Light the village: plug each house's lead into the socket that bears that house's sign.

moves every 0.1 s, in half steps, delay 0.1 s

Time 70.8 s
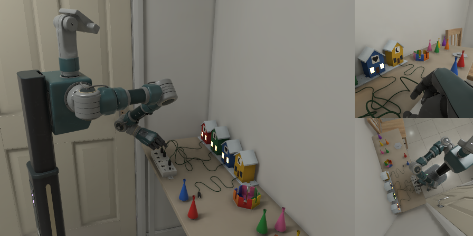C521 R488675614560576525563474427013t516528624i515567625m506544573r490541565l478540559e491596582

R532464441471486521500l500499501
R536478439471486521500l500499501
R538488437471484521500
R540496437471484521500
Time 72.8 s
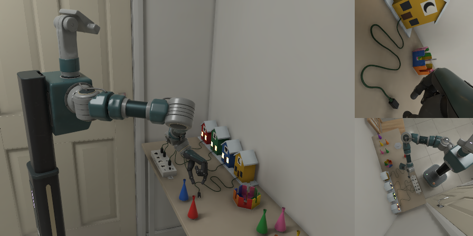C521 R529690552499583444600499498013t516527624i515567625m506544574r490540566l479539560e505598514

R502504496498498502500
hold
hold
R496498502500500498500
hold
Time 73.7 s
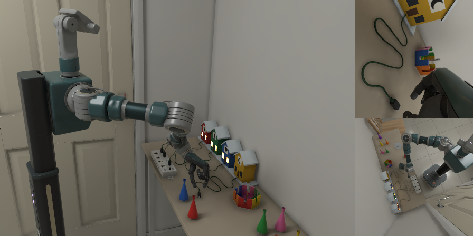C521 R530692551499582443600500498013t516527624i515567625m506544574r490540566l479539560e504601514

R500540500
R500534500
R498524498
R496516498
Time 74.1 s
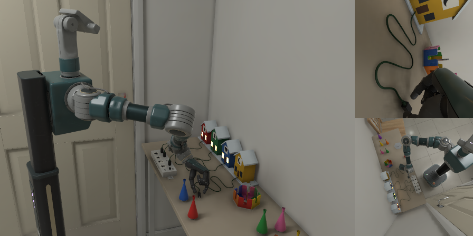C521 R531700551499582443600500498013t516527624i515567625m506544574r490540566l479539560e505605517

R498508500i500499500e498514496
R498508498t501504499i501496499e498512494
Rt502511497i502489497m500500497r500500498l500501498e498510494
Rt503518495i503482495r500500497l501500497
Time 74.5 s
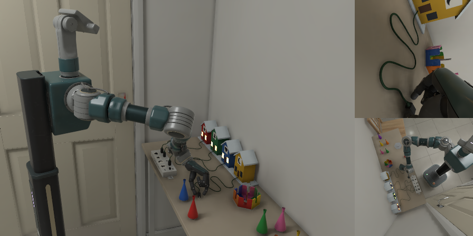C521 R531701551500582443600499498011t514529623i515566625m506544574r490540566l479539560e504607516

Rt502517495i503482494m500500497r500500497l501500497
Rt501508498i502489497m500500497r500500497l501501497
Rt500499501i501496500m500500497r500500497l501501497
R492496498t500496501i500499500m500500497r500500497
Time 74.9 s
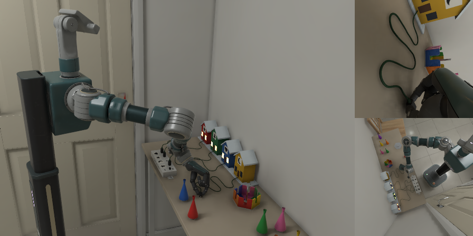C521 R531701551500582443600499498000t515538622i516561624m507544569r490540562l479540556e504607516

R492476498t500495501i500501500m500500497r500500497l500500498
R496456498t500498501i500500501r500501499l499501499
R496446502t500497501i500502501m500500501r499502500
R498454502t499494501i499505501m500500505r500500505l500499504
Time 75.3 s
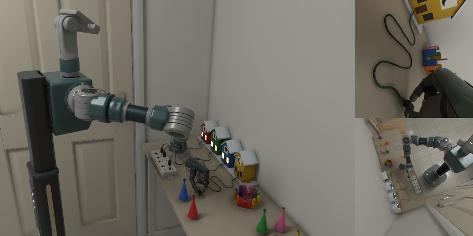C521 R531695551499582443600500498005t515533623i516561625m507544566r490540559l479541553e504603513

R498476502t500495501r500499504
R498492500r500500503
R498498500m499500502r500500502l500500502
Rm499500502r500500502
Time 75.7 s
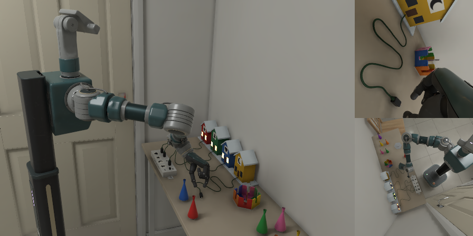C521 R530691551499582443600500498013t515528624i515566625m506544571r490540564l479539558e504601512

R498504500m500500502r500500502l500500502
R500512502500496500500m500500502
R502522502500490500500m500500502
R504534500500486500500
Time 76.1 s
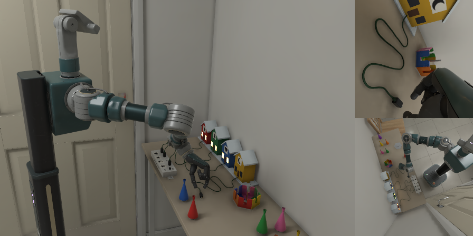C521 R531693551501582443600500502013t515528624i515567625m506543574r490540566l478539559e504602512

R504538498500486500500
R502534498500490500500
R500524498
R498514498
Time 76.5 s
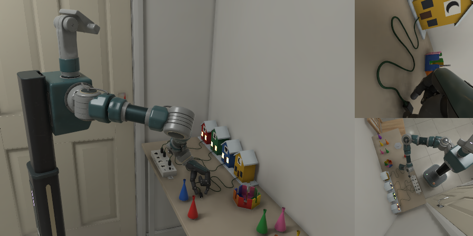C521 R532701551505582443600500509013t515527624i515567625m506543574r490540566l478539559e504606513

R498508498
hold
Rt501500500
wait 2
R496504500
